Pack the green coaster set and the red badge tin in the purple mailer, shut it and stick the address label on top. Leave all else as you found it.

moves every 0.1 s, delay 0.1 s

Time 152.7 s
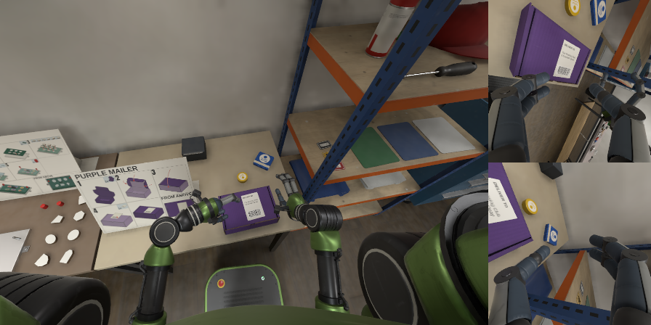C556 R535664338466531589506407535060t500461646i512538647m488538646e554647211 L488663315552577537565436542060t500539646i512462647m488462646e442649202 E494556

done
